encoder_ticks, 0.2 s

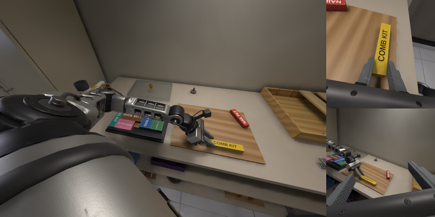R joints -4 27 62 137 -60 90 -51, 283 -287 330, 60 80 -7, 74 -52 43, 110. L joints 41 52 -70 115 -121 32 -4, 424 62 37, 38 -69 -61, -88 -48 0, 28. Torso joints 376. Base. Head 42 44. Camera 101 55 473, 54 48 -69, 67 -74 0
2002,2359,2758,3601,1361,3071,1469,110,2516,2637,1257,3356,667,2413,2006,28,376,0,0,2048,2525,2548

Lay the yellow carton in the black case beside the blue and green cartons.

2002,2358,2758,3601,1361,3071,1468,110,2523,2641,1262,3367,670,2425,2014,26,376,0,0,2048,2524,2548
